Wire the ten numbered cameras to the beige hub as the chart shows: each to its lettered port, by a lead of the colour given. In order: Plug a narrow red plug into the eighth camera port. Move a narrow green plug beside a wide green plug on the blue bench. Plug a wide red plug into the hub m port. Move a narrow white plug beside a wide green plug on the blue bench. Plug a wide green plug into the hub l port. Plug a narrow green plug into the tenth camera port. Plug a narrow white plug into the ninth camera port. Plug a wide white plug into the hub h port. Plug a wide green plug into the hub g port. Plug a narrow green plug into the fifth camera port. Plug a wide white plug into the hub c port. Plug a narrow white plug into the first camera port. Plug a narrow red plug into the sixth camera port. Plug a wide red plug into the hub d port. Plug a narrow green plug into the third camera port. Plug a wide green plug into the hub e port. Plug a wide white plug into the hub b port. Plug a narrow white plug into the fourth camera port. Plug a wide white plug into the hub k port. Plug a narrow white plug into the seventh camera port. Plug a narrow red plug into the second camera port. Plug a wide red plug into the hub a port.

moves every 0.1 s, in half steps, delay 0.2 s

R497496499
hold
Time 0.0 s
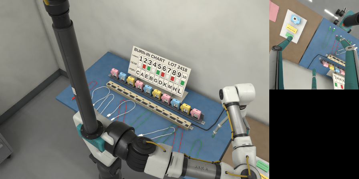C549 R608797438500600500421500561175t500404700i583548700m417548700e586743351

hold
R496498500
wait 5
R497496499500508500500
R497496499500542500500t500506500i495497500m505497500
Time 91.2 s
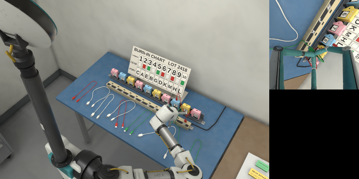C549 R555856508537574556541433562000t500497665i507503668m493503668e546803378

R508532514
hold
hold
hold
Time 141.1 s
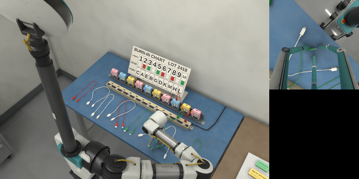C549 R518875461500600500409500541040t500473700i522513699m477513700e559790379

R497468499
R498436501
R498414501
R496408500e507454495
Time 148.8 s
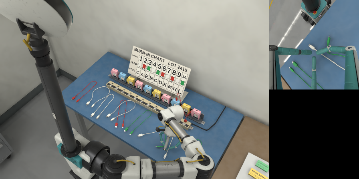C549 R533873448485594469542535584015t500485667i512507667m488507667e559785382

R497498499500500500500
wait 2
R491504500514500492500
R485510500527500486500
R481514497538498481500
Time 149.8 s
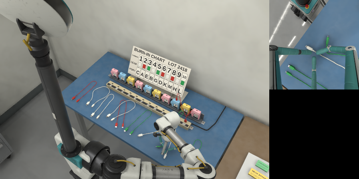C549 R531877449497600493544507589015t500485668i512507667m488507667e559787368

R488520499538500483500
R491520500526498489500
R495520498
R502512499
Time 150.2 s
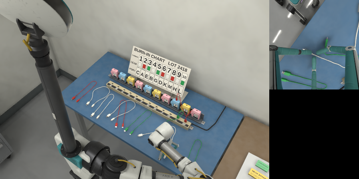C549 R530881451507599515544483588015t500485668i512507667m488507667e557790357

R510506493502500499500
R522500486
R531498482
R538498481e496478467
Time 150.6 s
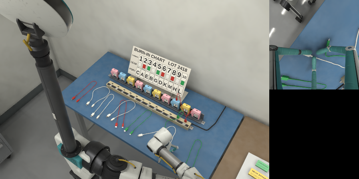C549 R531883450508598517543481588015t500485668i512507667m488507667e556790354

R534496483
R521490489
R505482496
hold
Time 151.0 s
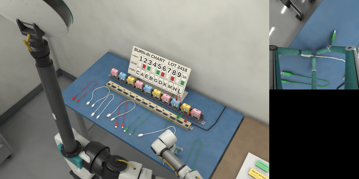C549 R538882447508598517543481588015t500485668i512507667m488507667e556787350

R496490500
hold
hold
hold
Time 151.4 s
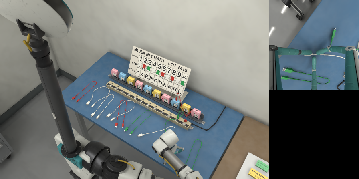C549 R538881447508598517543481588015t500485668i512507667m488507667e556786349

R493494505496512506500
R490492511491526515500
R488488516488534518500
R487488515488536518500
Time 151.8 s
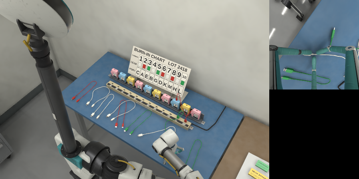C549 R537880447506599515550484585015t500485668i512507667m488507667e556787351

R487488515488534518500
R487488515488534518500
R487488515487534521500
R489490514487536521500
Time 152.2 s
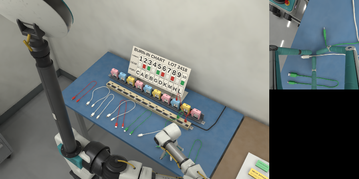C549 R534879450496600507568497573015t500485668i512507667m488507667e558787357

R489490514487536521500
R487488515488536518500
R487488515488534518500
R489488514488534518500e503494516
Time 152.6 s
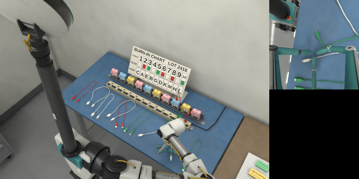C549 R532877452483599501583513553015t500485668i512507667m488507667e558787362

R489488514489534520500e502496519
R489488516489536520500e502494514
R489490514488536518500
R489490516488534518500
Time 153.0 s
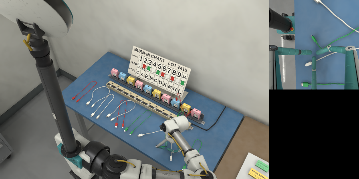C549 R529875455471596499590527533015t500485668i512507667m488507667e559786366

R487488515488534518500
R488488516489534520500
R487488515488534518500
R488488516490530517500
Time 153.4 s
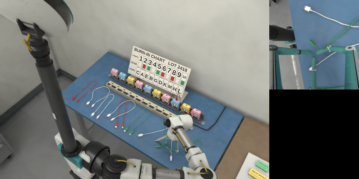C549 R527873457462592499591538514015t500485668i512507667m488507667e559786368

R490490511494520511500
hold
hold
hold
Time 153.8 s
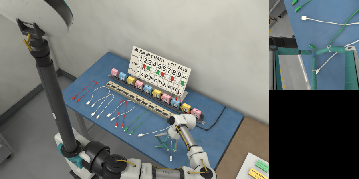C549 R525872459454589501589546499015t500485668i512507667m488507667e559787369

R485516505499502487500
R474532509498504477500
R467542510499504472500
R475538509500502474500
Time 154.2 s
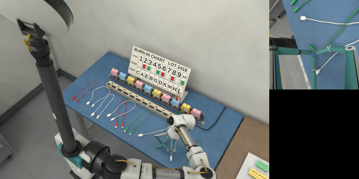C549 R523876460462592501592538497015t500485668i512507667m488507667e559788370

R485532505499502483500
R490522502
R495512498
R498506495
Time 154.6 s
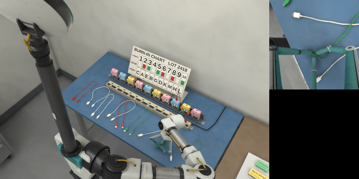C549 R521881461471596501595529496015t500485667i512507667m488507667e559790373

R499504492t500500501m500501500
R498502490
R498504490
R498504490
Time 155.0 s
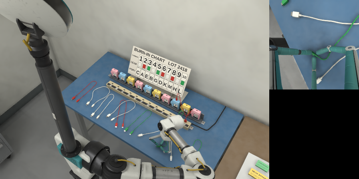C549 R521882461471596501596529496015t500486667i512507667m488508668e559790372

R498504490t500500502
R498506490
R498508490t500499502
R498510490
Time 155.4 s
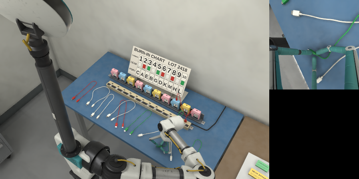C549 R521882460471596501596529496015t500486667i512507667m488508668e559790371

hold
R498510495t500499503
hold
hold
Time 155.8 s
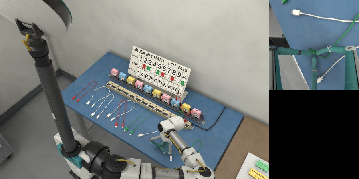C549 R521882460471596501596529496015t500486666i512507667m488508668e559790371

Rt500499504
hold
hold
R498510495
hold
Rt500498504
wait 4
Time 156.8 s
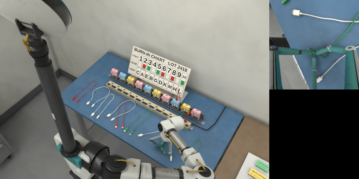C549 R521881460471596501596529496015t500486668i512507667m488508668e559790371

hold
R507486495500500511500
R517462495499500522500
R523446497501500528500
R519442498502500525500t500501498e503476488
R509460500t500501497
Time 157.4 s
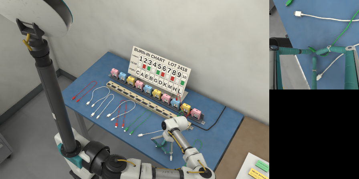C549 R524875459459591501591541496017t500484671i512507667m488508668e559788369

R503478501t500501497
hold
hold
hold
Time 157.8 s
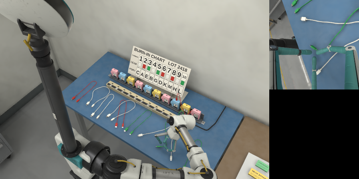C549 R524872459455589502589545496016t500485668i512507667m488508668e559786368

Rt500502502
hold
Rt500496503
Rt500492504
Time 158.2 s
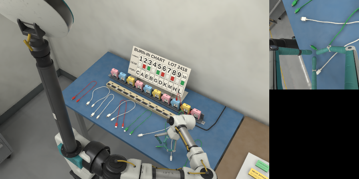C549 R524872459455589502589545496015t500487669i512507667m488508668e559786368

Rt500492503
Rt500492503
Rt500492503
Rt500492503
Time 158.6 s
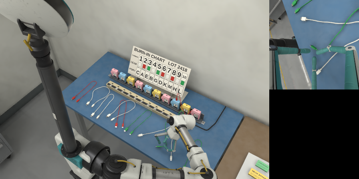C549 R524872459455589502589545496022t500476674i512507667m488508668e559786368

Rt500491503
Rt500491502
Rt500492502
Rt500494502
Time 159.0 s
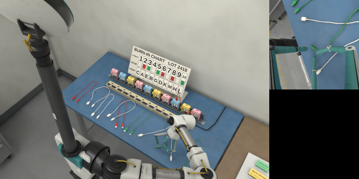C549 R524872459455589502589545496029t500466677i512507667m488508668e559786368

Rt500496502
R496502500500498500500t500497502
R486528502501496502500t500497502
R474554505499494503500t500497502
